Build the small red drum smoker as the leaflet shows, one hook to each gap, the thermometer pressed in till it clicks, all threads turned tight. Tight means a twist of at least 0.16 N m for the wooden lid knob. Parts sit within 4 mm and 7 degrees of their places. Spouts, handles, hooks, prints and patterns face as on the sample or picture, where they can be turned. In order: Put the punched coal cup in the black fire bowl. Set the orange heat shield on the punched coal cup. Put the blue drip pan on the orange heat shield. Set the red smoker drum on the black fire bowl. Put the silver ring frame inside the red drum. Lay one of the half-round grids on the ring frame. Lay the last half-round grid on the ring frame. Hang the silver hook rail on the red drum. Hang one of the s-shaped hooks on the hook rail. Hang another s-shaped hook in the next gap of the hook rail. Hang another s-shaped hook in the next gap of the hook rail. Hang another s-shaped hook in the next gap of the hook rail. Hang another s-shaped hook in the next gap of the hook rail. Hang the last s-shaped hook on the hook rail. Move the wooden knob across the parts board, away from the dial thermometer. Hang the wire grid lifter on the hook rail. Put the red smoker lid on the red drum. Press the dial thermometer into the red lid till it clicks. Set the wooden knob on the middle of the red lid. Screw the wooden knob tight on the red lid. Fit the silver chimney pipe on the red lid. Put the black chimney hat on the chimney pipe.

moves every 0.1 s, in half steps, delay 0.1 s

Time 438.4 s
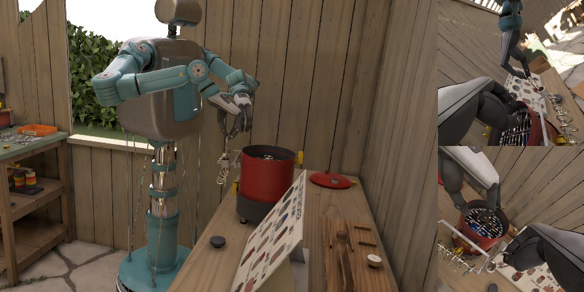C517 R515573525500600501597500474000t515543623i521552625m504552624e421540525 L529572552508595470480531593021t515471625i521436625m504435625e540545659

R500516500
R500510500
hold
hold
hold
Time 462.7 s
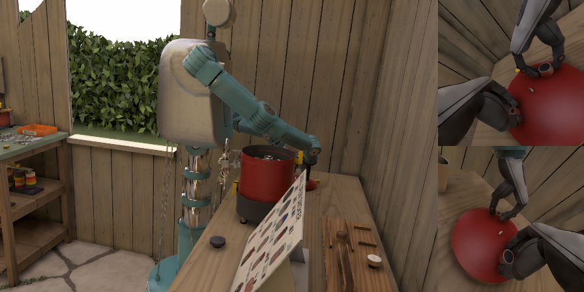C517 R610645621500600500532500595031t516524625i521570625m504570625e548565571 L596645649500600500402500480015t515469624i521439625m504439625e524592700

R498502500t500501499i499500500m500498500 Lt500496499i500502499m501501499
Rt501508498i500496499m500499499 Lt501490497i499507498m500504498
Rt501515495i500491497m500496498 Lt501484494i499512496m500507497
Rt502520494i500487496m501495497 Lt501484494m500507497
Lt501489497i500508498m500506499
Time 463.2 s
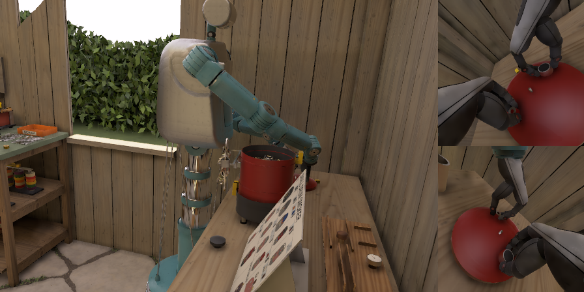C517 R610645621500600500532500595022t515529624i522567625m504565625e548565571 L596645649500600500402500480011t515467624i521442625m504440625e524592700

Rm501495498
hold
Lm501505498
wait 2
R500500500
R500498500 L500498498
R500494500 L500494498
R500488500 L500488500
R502480500 L500480500t500486496
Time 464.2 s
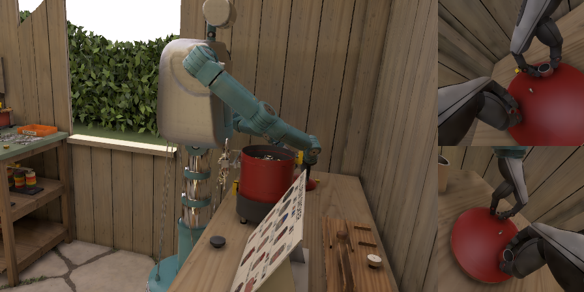C517 R610645621500600500532500595022t515529624i522567625m504565625e547565571 L596645649500600500402500480011t516468624i521443625m504441626e524592700

R500476500 L500476500t500487496i499506498m500504498
R500474500e508486476 L500478500
R500478500e509486478 L502480500t500488496
R500486500e504494489 L502486500
Re502500498
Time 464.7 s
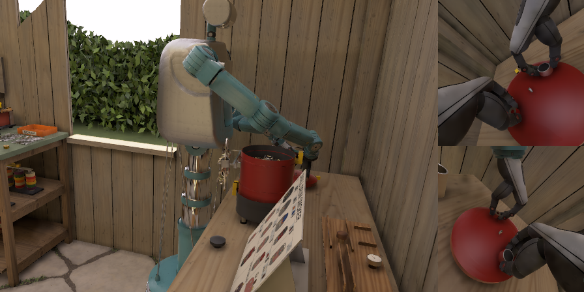C517 R610639621500600500532500595022t515529624i522567625m504565625e549562565 L596640649500600500402500480011t515467624i521442625m504441626e524592700

hold
hold
Lt501487496i500507497m500505498
Lt501485495i500508496m500506497
R499486494500502500500 L501488496500504500500t501483494i500510496m500507497
R497466484500508500500 L506468487500510500500
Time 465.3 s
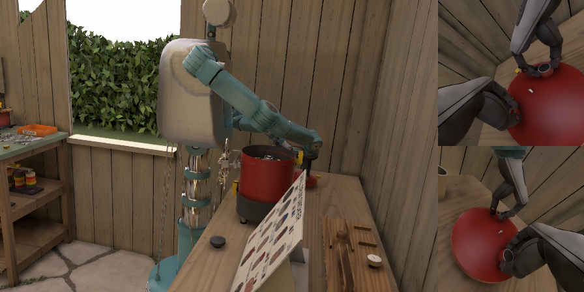C517 R610639621500600500532500595022t515529624i522567625m504565625e549562565 L596639649500600500402500480011t515467624i521442625m504441626e524592700

R497446470500516500500 L510446476500514500500t501482494i499510497m501507497
R494432462500520500500 L516430471500520500500t501484495i499508497
R494426461500522500500 L517424469500522500500t502482494i499509497m501508497e544488495
R496424462500522500500 L520424470500522500500
R498424464500522502500 L522424470500522500500e554480495
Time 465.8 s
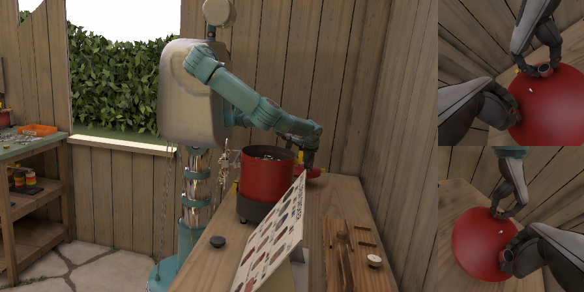C517 R609625614501600499545500589022t515529624i522567625m504565625e548556548 L599625643500600500400500494010t515467624i522443625m504441626e531590699

R498424464500522502500 L521424468500524500500e565470500
R499426466502524500500 L523426470500524500500e562468496
R499428468502524500500 L524428472500522500500e555470487
R501428469500522502500 L525428470500522500500e557466487
R503430469500522502500 L525430468500522500500e563458492
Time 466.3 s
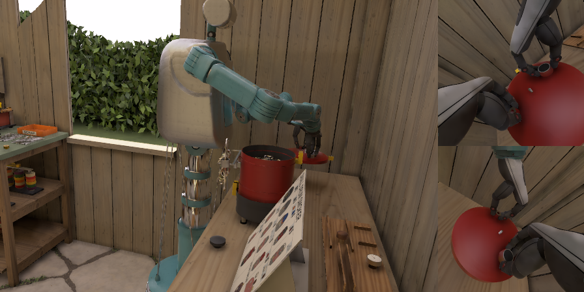C517 R608606605501600500563500578022t516529624i522567625m504565625e545547534 L605606635500600500401500515010t515467624i522443625m504441626e546583698

R503432469500522500500 L527432469500522502500e559454488
R503434469500522500500 L527434467498524502500e557450491
R503434469500522500500 L527434465498524500500e555446489
R503438469500522500500 L529438465500522500500e550448486
R505440467500522500500 L530440463500522500500e548442484
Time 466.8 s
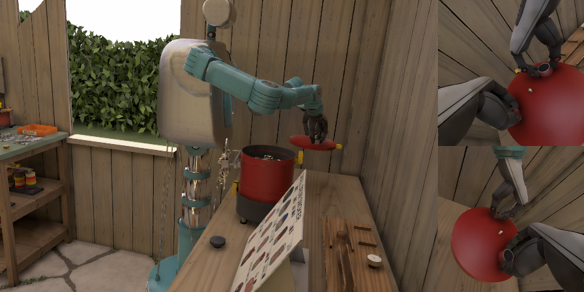C517 R609590597500600500576500565022t515529624i522567625m504565625e543539526 L612590627499600500406499534010t515467624i522443625m504441626e561571695

R505442467500522500500 L528442461498522500500e543442481
R506444465500522500500 L528444459498522500500
R506448465500522500500 L529448457500522498500
R506452465500522500500 L527452457500522498500
R505462471500518500500 L522460462498518500500
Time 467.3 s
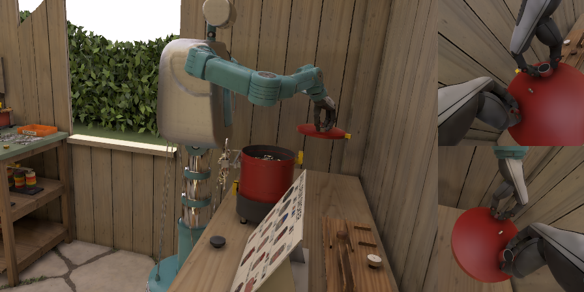C517 R611573587500600500589500546022t516529624i522567625m504565625e541532522 L620573616500600500416500554010t515467624i522443625m504441626e572557688

R503474481500510500500 L514474475498512500500
R501486492500504500500
L500496498
hold
hold
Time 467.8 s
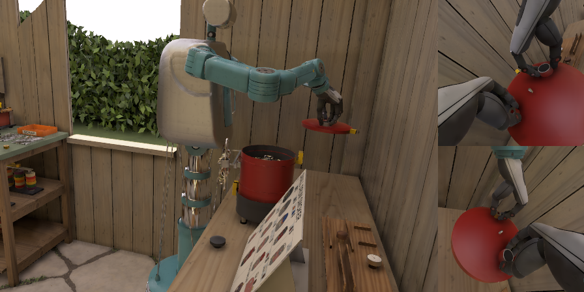C517 R612568582500600500593500538022t516529624i522567625m504565625e540530520 L623568610500600499421500562010t515467624i522443625m504441626e574551683

hold
hold
R498500502
R499500504
hold
hold
Lt503482494m501509496
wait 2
B498497503
B495491507
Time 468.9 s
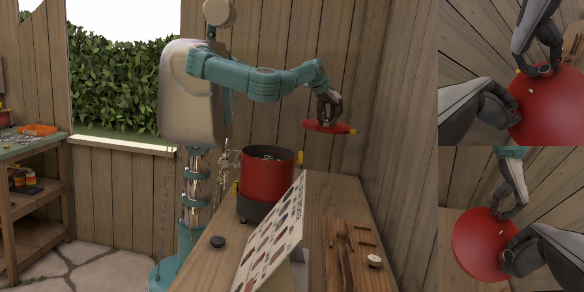C517 R611568583500600500593500538022t516529624i522567625m504565625e540530520 L623568610500600499421500562010t515467624i522444625m504441626e574551683

B492483512
B489476517
Rt502517495i499487496m500495499 B486470522
B483465527
B481460531
